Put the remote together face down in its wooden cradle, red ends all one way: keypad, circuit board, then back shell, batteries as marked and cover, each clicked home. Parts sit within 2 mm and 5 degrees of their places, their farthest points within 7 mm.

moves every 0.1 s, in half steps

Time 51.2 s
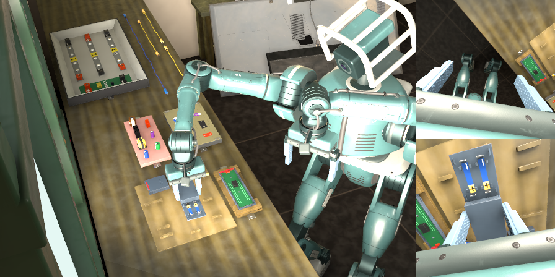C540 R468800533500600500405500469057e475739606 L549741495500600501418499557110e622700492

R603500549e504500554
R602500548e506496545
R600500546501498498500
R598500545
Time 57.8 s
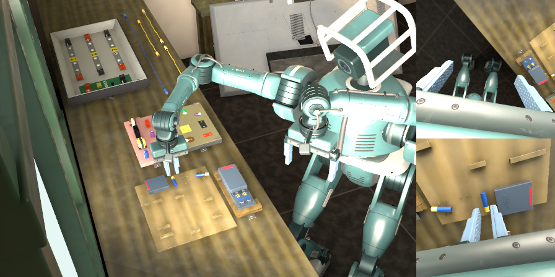C540 R451804562500600500405501467018e478749632 L549741495500600501418499557110e622701492

hold
hold
hold
R500512500
R501524498
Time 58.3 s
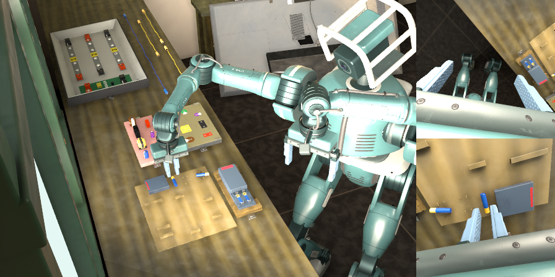C540 R451805562500600500405500467018e478750632 L549741495500600501418499557110e622701492

R501534498
R500534500
R500528500
R502520501
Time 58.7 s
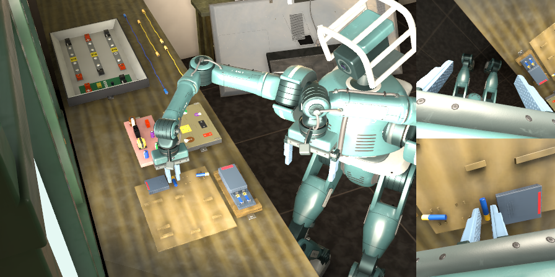C540 R451812562500600501405500467018e478751632 L549741495500600501418499557110e622701492

R500512500
hold
hold
R500500500500500500482
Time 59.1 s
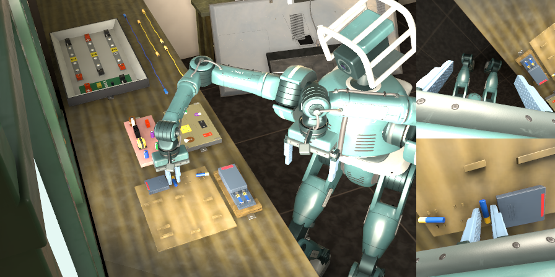C540 R451813562500600500405500467018e478751632 L549741495500600501418499557110e622701492

hold
hold
hold
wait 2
R500488500
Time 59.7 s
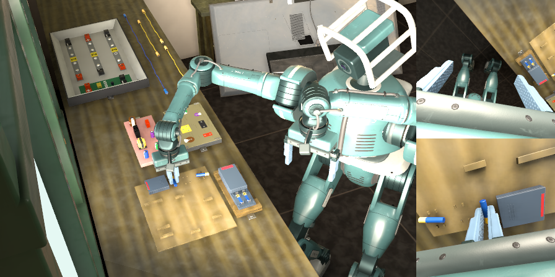C540 R451813562500600500405500467009e478751632 L549741495500600501418499557110e622701492

R503474500
R508456497
R518448492
R536450483
